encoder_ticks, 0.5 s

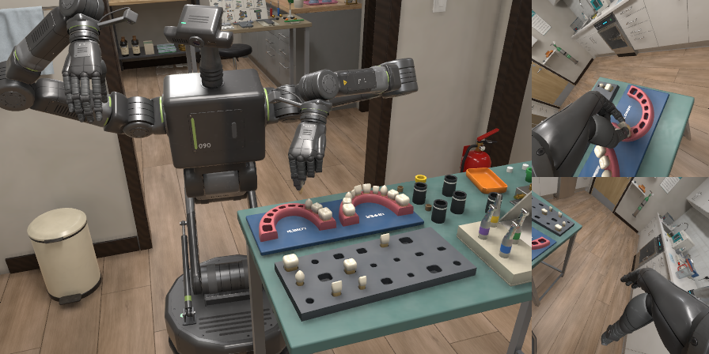R joints 154 58 -81 109 -75 107 -126, 379 -256 286, 0 0 -100, 100 0 0, 96, tips 15 -12 123, 21 106 124, 4 106 125, -13 107 122, -28 104 102. L joints 135 57 -100 119 93 -67 38, 476 168 99, 0 0 -100, -88 47 0, 1, tips 15 -36 124, 16 -59 125, 6 -45 63, -10 -42 56, -22 -42 51. Torso joints 157. Base. Camera 1396 -35 617, -87 12 -47, 15 99 -4
3795,2710,1125,3289,1195,3270,613,96,15,-12,123,21,106,124,4,106,125,-13,107,122,-28,104,102,3581,2693,914,3402,3103,1286,2477,1,15,-36,124,16,-59,125,6,-45,63,-10,-42,56,-22,-42,51,157,0,0,2048

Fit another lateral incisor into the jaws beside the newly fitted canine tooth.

3794,2710,1124,3289,1195,3270,613,96,15,-12,123,21,106,124,4,106,125,-13,107,122,-28,104,102,3533,2732,887,3484,2962,1341,2596,0,16,-47,121,18,-48,122,6,-45,63,-11,-42,57,-21,-42,50,157,0,0,2048
